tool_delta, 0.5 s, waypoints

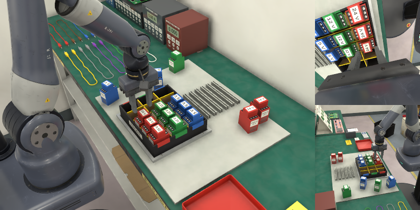R -94 634 739, -1 100 0, -85 -1 -53, 43. Base. Camera 756, -5 65 76, 100 7 0

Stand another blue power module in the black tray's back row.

R303525498501501478500 B500500500
